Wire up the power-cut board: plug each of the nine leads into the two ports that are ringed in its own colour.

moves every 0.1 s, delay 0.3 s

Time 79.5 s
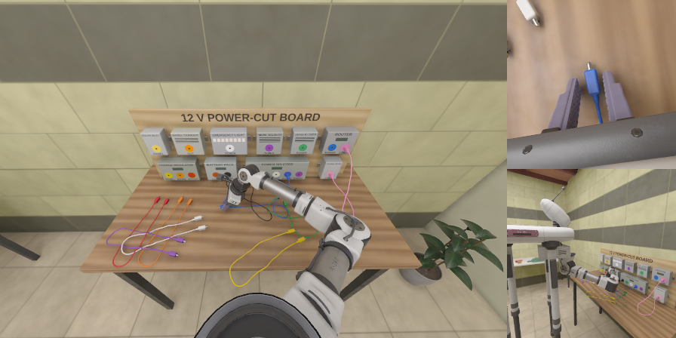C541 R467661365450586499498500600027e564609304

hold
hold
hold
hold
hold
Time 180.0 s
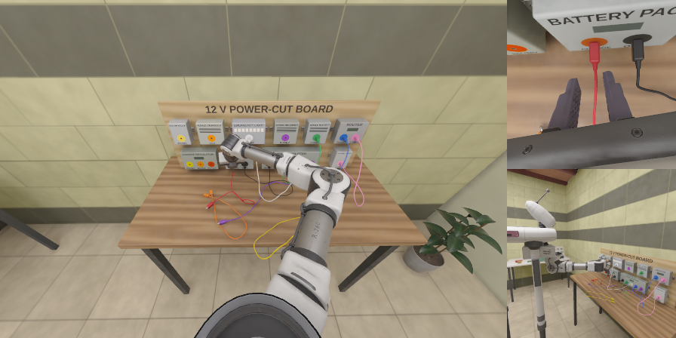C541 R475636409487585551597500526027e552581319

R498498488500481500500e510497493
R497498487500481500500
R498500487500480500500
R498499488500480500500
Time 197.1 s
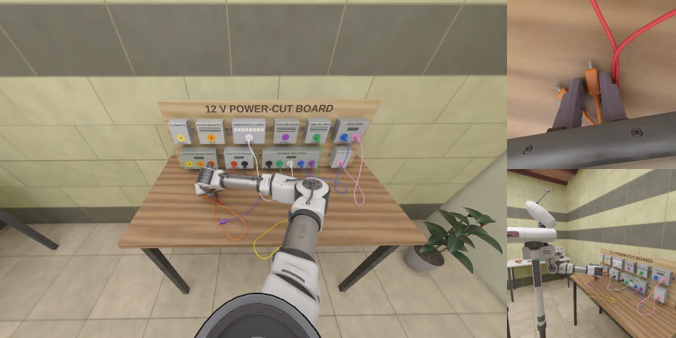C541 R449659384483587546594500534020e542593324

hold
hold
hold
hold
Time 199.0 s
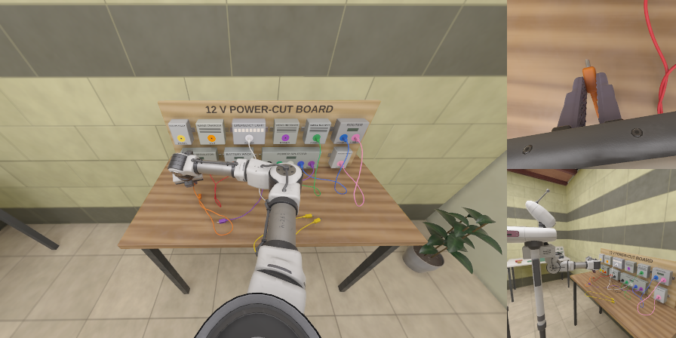C541 R428644392490586550598499520013e517585333

R503504526e485502501
R502501517
R501499508
hold
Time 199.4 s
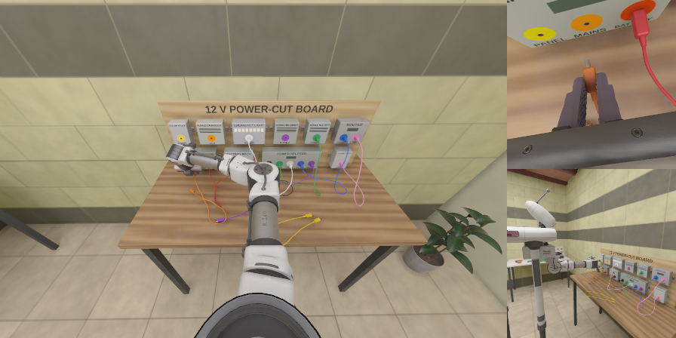C541 R429645410499585552600500502013e506586334

hold
hold
R502500503
R503500506
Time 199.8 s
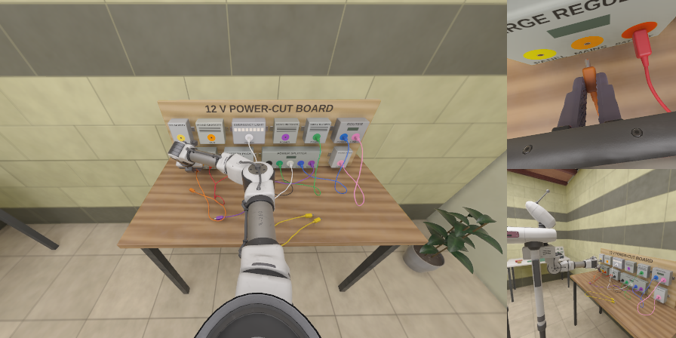C541 R429645413499585553600500502013e505586334

R502500508
R502499508499500500500
R501499508
R501500508
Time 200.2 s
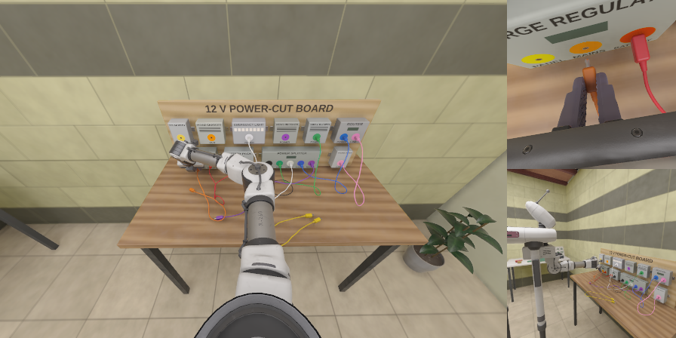C541 R430645415499585553600500502013e505587334

R500501508
R500500508
R500500510
R501501511
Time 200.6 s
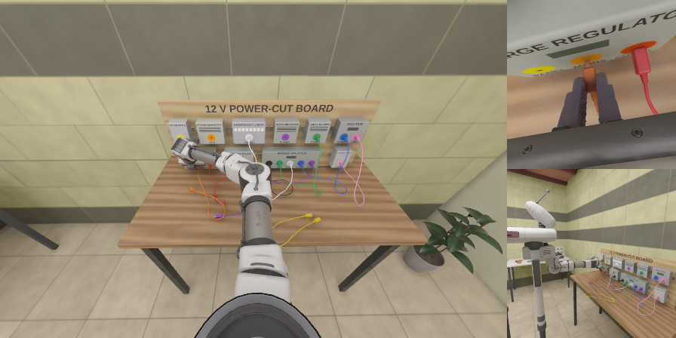C541 R430645418499586552600500502013e503587334

R501501511
R501501509
R501501510
hold
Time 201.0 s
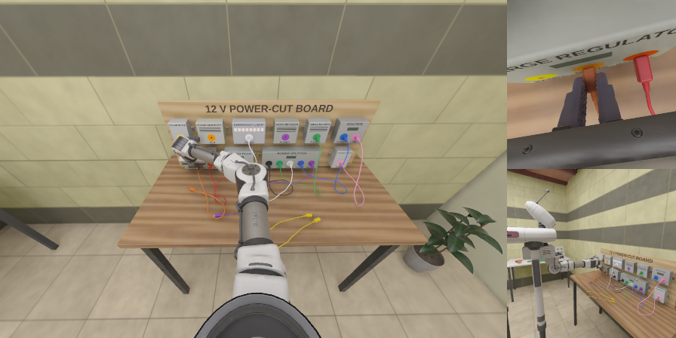C541 R430645420499586551600500502013e500587334

hold
R500501505
R500500502504500501514
R501500501
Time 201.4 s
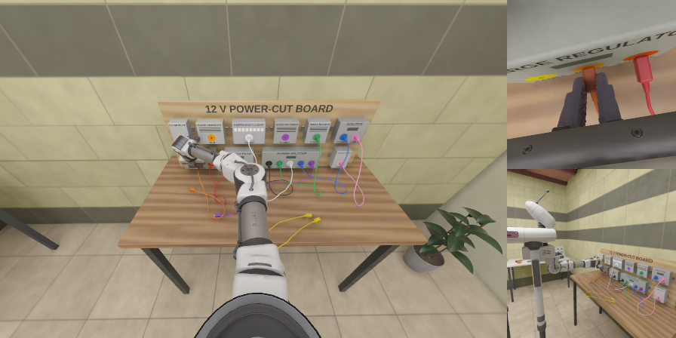C541 R430645420500587550600499502013e499587334

R501500501502500500500
hold
R499499499
R500494494
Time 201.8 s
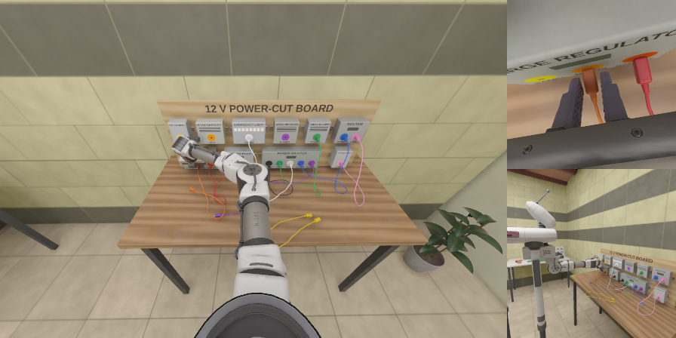C541 R430645420499585552600500502027e501587334

R500488487e511491500
R500485481500495500500e519489500
R500486479500489500500e526489499
R500491481499485500500
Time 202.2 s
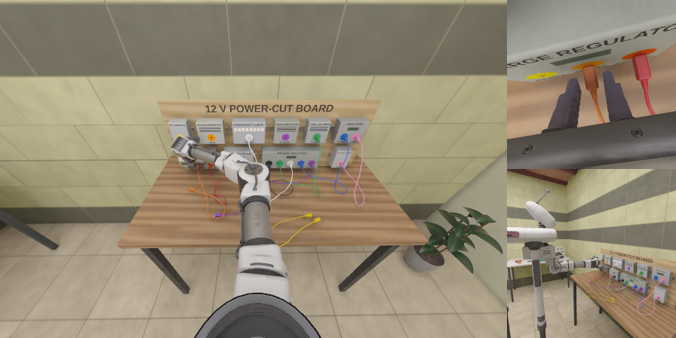C541 R430643417499585552600500502027e503586334

R500494484499483500500
R500497486500481500500
R500499487500481500500
R500500487499481500500
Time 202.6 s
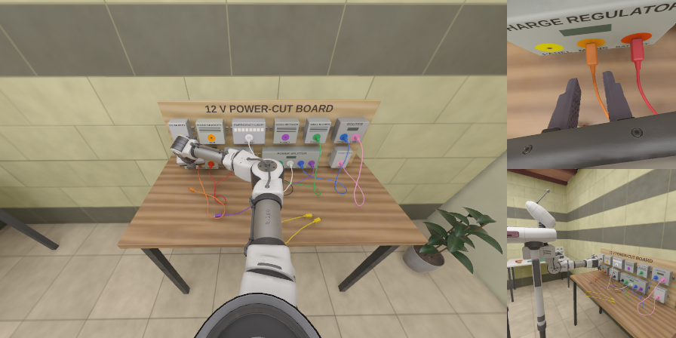C541 R430638409489585551598500521027e514583333

R499501487499481500500e518501496
R499502487500481500500
R500502487500481500500
R500504487499481500500
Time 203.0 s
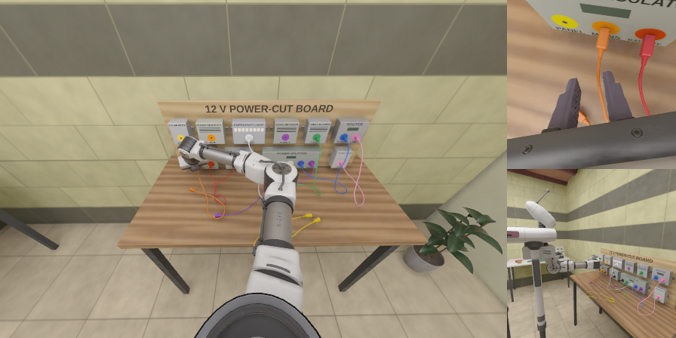C541 R430638404476586545588500547027e522585331

R500504487499481499500
R500505488500481499500
R500506488500481500500e509505497
R500506488500482500500
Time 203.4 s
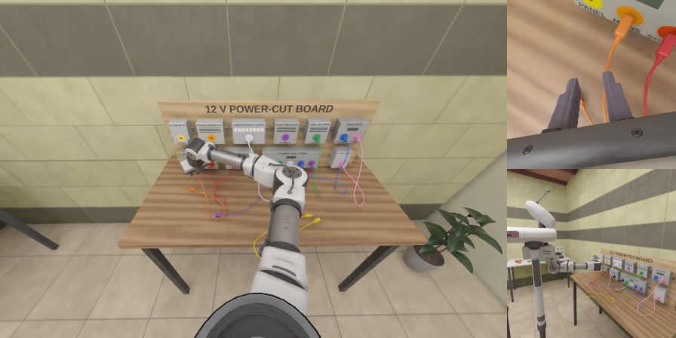C541 R430640398465586537572500570027e528587330

R500505488500482500500
R500506488499484499500
R500506490499488499500
R499504491500492500500
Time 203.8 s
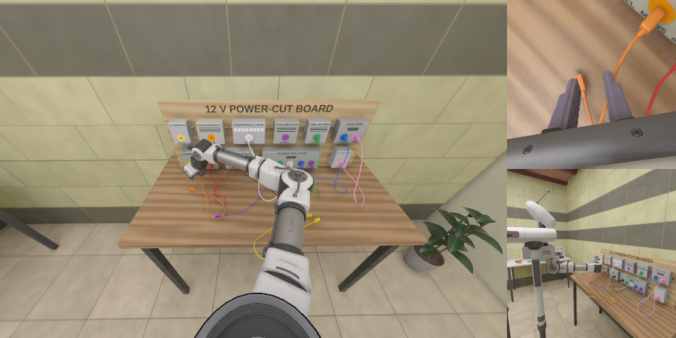C541 R430642393456586526551500586027e531590329

R500503492500495500500
R500502495
hold
R500501499
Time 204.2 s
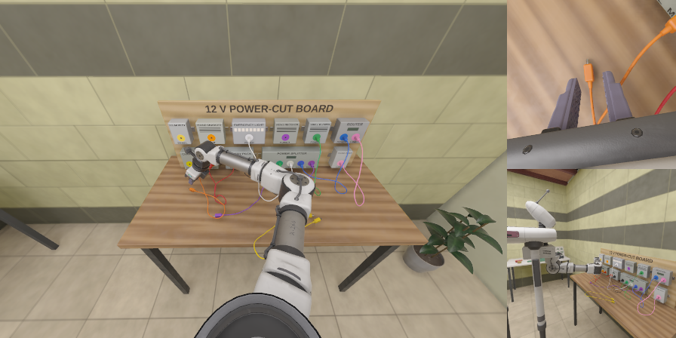C541 R430643389454587519539500592027e532592328

hold
R499501500
R496507501500502499500
R492514502499503498500
